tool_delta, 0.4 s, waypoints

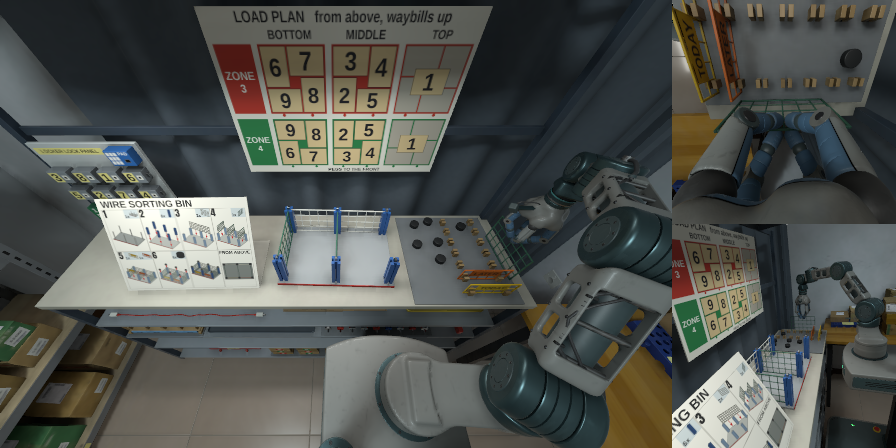R 576 566 432, 0 100 5, 71 -3 70, 10, tips 0 -15 158, 15 0 158, 0 15 158, -15 0 157. Base. Camera 1553, 0 76 65, 100 0 0

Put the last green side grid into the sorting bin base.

R500500492501499500490t500512494i484500491m500483491r516500492
